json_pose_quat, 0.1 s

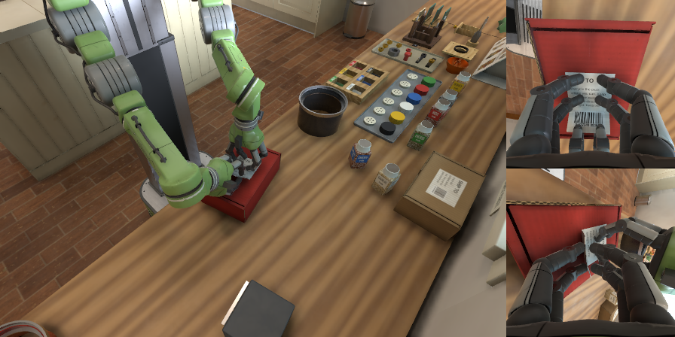R 490 -90 103, -21 71 -67, -16 65 74, 5, tips 18 -15 146, 18 6 143, -18 7 143, -18 -12 145. L 473 -24 84, 0 -1 -100, 96 26 -1, 17, tips 19 16 143, 18 -17 145, -18 -18 145, -18 15 144. Base. Camera 876 -412 727, -44 46 -77, 72 70 0
{"right": {"position": [0.490, -0.090, 0.103], "rotation": [0.064, 0.118, -0.906, -0.401], "gripper": 0.005, "thumb": [0.018, -0.015, 0.146], "index": [0.018, 0.006, 0.143], "middle": [-0.018, 0.007, 0.143], "ring": [-0.018, -0.012, 0.145]}, "left": {"position": [0.473, -0.024, 0.084], "rotation": [0.000, -0.607, -0.795, 0.004], "gripper": 0.017, "thumb": [0.019, 0.016, 0.143], "index": [0.018, -0.017, 0.145], "middle": [-0.018, -0.018, 0.145], "ring": [-0.018, 0.015, 0.144]}, "base": [0.000, 0.000, 0.000]}

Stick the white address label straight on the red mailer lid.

{"right": {"position": [0.491, -0.091, 0.105], "gripper": 0.013, "thumb": [0.018, -0.016, 0.145], "index": [0.018, 0.012, 0.145], "middle": [-0.018, 0.012, 0.145], "ring": [-0.018, -0.014, 0.145]}, "left": {"position": [0.470, -0.021, 0.074], "rotation": [0.006, -0.606, -0.795, 0.007], "gripper": 0.028, "thumb": [0.019, 0.023, 0.146], "index": [0.018, -0.022, 0.146], "middle": [-0.018, -0.022, 0.146], "ring": [-0.018, 0.022, 0.147]}}
